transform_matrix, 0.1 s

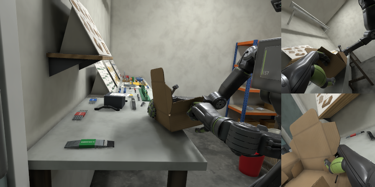R 576 -80 900, 3 96 -29, 96 5 26, 0, tips 23 51 119, 22 68 125, 4 62 125, -12 57 120, -27 59 109. L 474 128 933, 18 -77 -61, -14 59 -79, 51, tips 15 -13 124, 24 -84 125, 7 -75 124, -10 -40 66, -22 -39 60. Base. Camera 721 729 1144, -6 -98 -19, -100 6 5
right matrix: -0.263 0.965 0.027 0.576 0.282 0.050 0.958 -0.080 0.923 0.259 -0.285 0.900; gripper: 0.000; thumb: 0.023 0.051 0.119; index: 0.022 0.068 0.125; middle: 0.004 0.062 0.125; ring: -0.012 0.057 0.120; little: -0.027 0.059 0.109
left matrix: -0.974 -0.140 0.175 0.474 -0.224 0.591 -0.775 0.128 0.005 -0.794 -0.607 0.933; gripper: 0.051; thumb: 0.015 -0.013 0.124; index: 0.024 -0.084 0.125; middle: 0.007 -0.075 0.124; ring: -0.010 -0.040 0.066; little: -0.022 -0.039 0.060
base: 0.000 0.000 0.000

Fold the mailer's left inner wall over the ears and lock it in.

right matrix: -0.256 0.967 0.018 0.572 0.300 0.062 0.952 -0.073 0.919 0.249 -0.306 0.888; thumb: 0.020 0.071 0.107; index: 0.020 0.046 0.118; middle: 0.004 0.051 0.121; ring: -0.012 0.056 0.119
left matrix: -0.989 -0.110 0.100 0.481 -0.148 0.671 -0.727 0.104 0.013 -0.733 -0.680 0.923; gripper: 0.055; index: 0.024 -0.083 0.126; middle: 0.006 -0.085 0.126; ring: -0.010 -0.040 0.067; little: -0.021 -0.039 0.059
